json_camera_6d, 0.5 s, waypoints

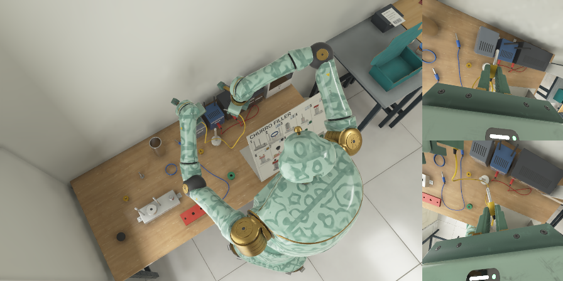R 98 -123 1446, -8 32 94, 37 -87 32, 12. L -66 -102 1525, 12 4 99, 77 -63 -7, 13. Base. Camera 1624, -5 -38 -92
{"right": {"position": [0.098, -0.123, 1.446], "rotation": [-0.924, -0.379, 0.052, 0.374, -0.869, 0.324], "gripper": 0.012}, "left": {"position": [-0.066, -0.102, 1.525], "rotation": [-0.622, -0.776, 0.103, 0.774, -0.629, -0.067], "gripper": 0.013}, "base": [0.000, 0.000, 0.000]}

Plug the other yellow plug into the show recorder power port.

{"right": {"position": [0.094, -0.093, 1.520], "rotation": [-0.899, -0.427, 0.095, 0.435, -0.845, 0.311], "gripper": 0.000}, "left": {"position": [-0.051, -0.065, 1.598], "rotation": [-0.584, -0.805, 0.106, 0.801, -0.593, -0.084], "gripper": 0.000}, "base": [0.000, 0.000, 0.000]}
